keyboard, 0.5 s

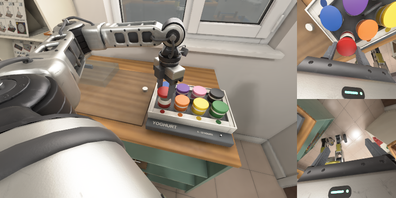R 395 161 -100, 0 100 0, 70 0 -72, 110. L 65 309 351, -1 100 0, 51 0 -86, 57. Base. Head 46 45. Camera 446, 0 71 70, 100 0 0

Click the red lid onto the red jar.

L> d2 f10 x11
